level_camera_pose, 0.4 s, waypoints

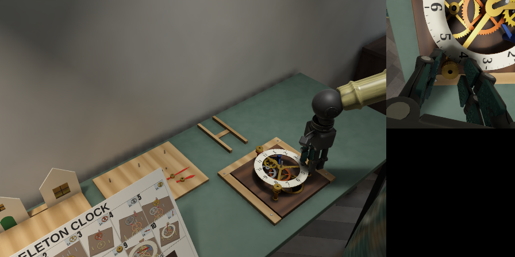R 370 832 816, 0 100 0, -33 0 95, 36. Base. Camera 918, -2 64 77, 100 3 0
R593708454500600500467500595036 B500500500

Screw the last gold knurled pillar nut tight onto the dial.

R592708454500600500410500543038
